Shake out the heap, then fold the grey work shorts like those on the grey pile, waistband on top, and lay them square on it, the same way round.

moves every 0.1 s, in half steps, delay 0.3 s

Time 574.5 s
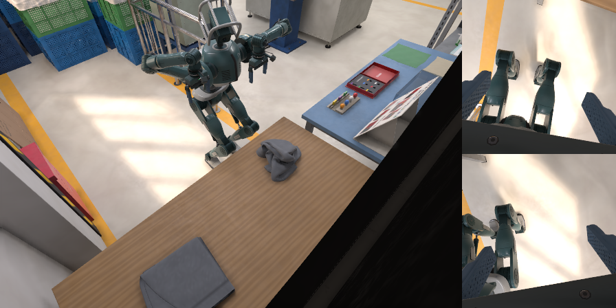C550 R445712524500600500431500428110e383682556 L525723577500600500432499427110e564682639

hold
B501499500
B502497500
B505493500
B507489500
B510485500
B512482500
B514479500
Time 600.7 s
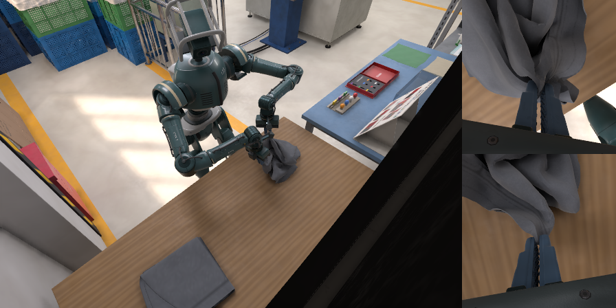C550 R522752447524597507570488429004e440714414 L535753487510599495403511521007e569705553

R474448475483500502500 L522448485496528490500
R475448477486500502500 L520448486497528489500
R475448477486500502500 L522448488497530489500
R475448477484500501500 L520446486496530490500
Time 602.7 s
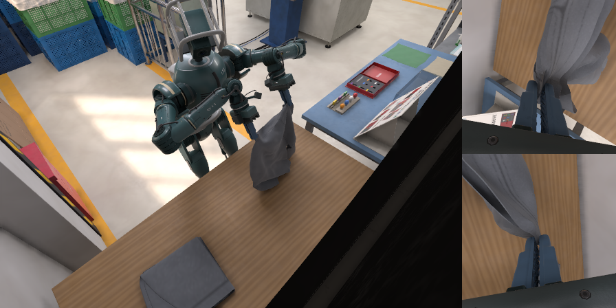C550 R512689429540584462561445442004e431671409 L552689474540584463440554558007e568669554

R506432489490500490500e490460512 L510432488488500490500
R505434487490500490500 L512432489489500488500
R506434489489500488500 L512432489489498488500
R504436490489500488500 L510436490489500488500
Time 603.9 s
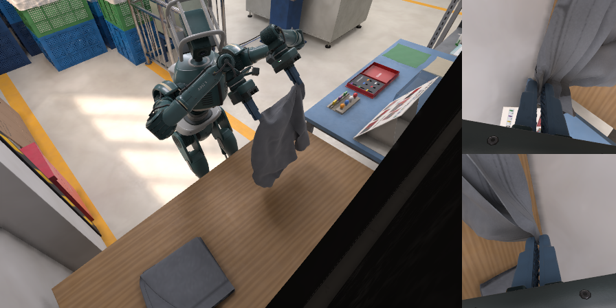C550 R514660424552570451550428452004e429656413 L557660469552570451450572548007e564657552

hold
hold
hold
hold
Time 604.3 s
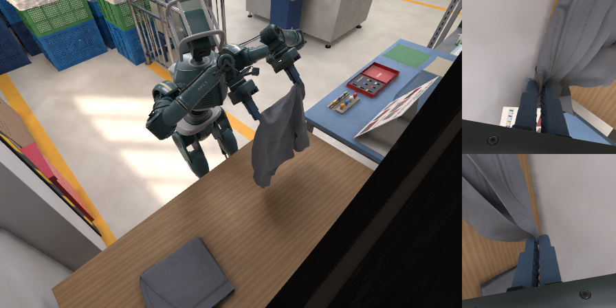C550 R514660424552570451550428452004e429657413 L557660469552570451450572548007e564657552

hold
hold
hold
hold
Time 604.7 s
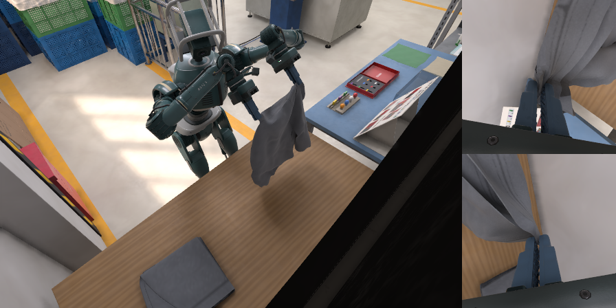C550 R514660424552570451550428452004e429657413 L557660469552570451450572548007e564658552

hold
hold
hold
hold
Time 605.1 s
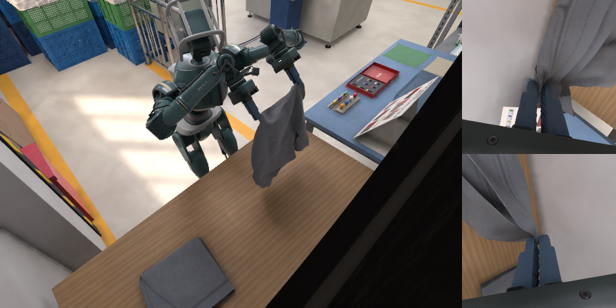C550 R514660424552570451550428452004e429657413 L557660469552570451450572548007e564658552

hold
hold
hold
hold
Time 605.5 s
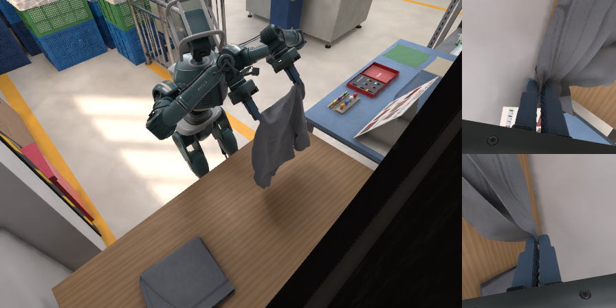C550 R514660424552570451550428452004e429657413 L557660469552570451450572548007e564658552

hold
hold
hold
hold
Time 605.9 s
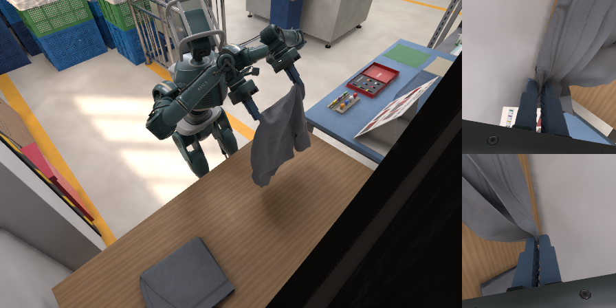C550 R514660424552570451550428452004e429657413 L557660469552570451450572548007e564658552

hold
hold
hold
hold
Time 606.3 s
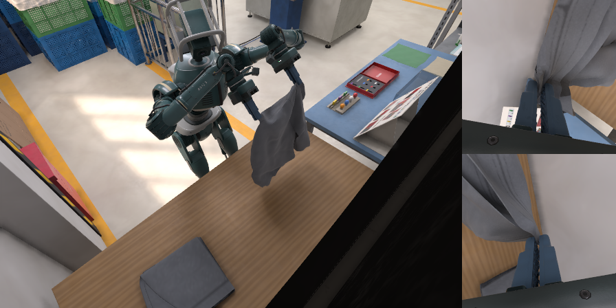C550 R514660424552570451550428452004e429657413 L557660469552570451450572548007e564658552

hold
hold
hold
hold
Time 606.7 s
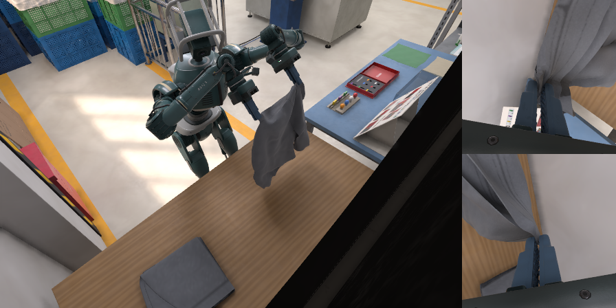C550 R514660424552570451550428452004e429657413 L557660469552570451450572548007e564658552

hold
hold
hold
hold
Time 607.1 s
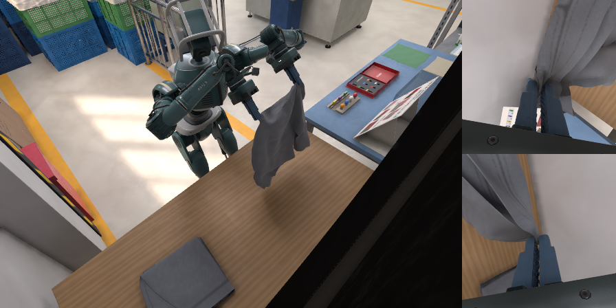C550 R514660424552570451550428452004e429657413 L557660469552570451450572548007e564658552

hold
hold
hold
hold
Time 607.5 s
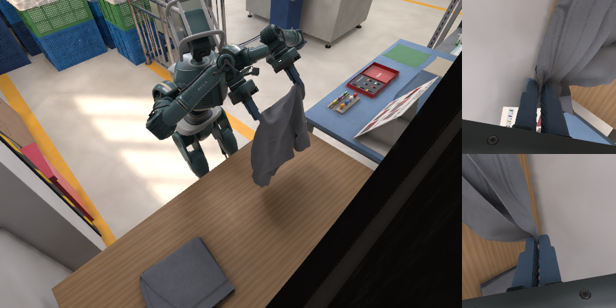C550 R514660424552570451550428452004e429657413 L557660469552570451450572548007e564658552

hold
hold
hold
hold
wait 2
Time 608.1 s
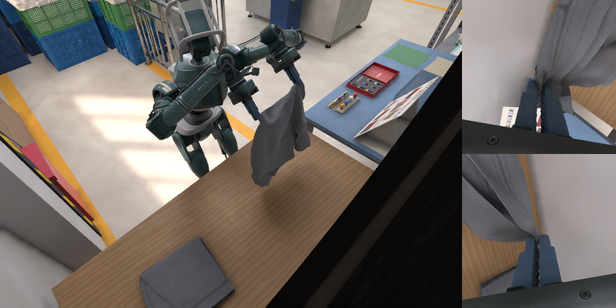C550 R514660424552570451550428452004e429657413 L557660469552570451450572548007e564658552

hold
hold
hold
hold
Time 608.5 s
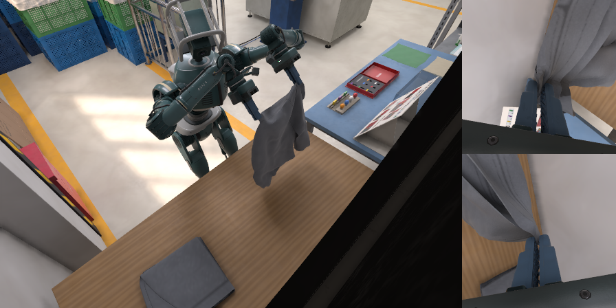C550 R514660424552570451550428452004e429657413 L557660469552570451450572548007e564658552

R526412472490500490500 L526412472490500490500e479462487
R554326446482500481500 L552324445481500480500e453428468
R548332452483500483500 L546328453481500483500e451432466
R523416475488500490500 L523414478490500490500
R493524507500500500500 L494524508501500501500
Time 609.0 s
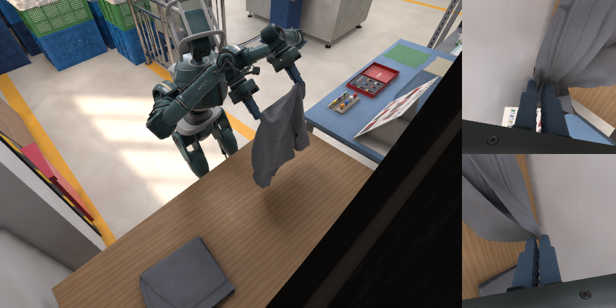C550 R516654422554567449549426454004e430654415 L559654467554567449451574546007e562655551

R461628540512500513500e467546462 L461628537512500513500
R446670554518500519500e460560455 L446672554517500517500e544560544
R462614539512500513500 L464616540512500513500e525532535
R490524510504500504500 L491522511504500504500e501496513
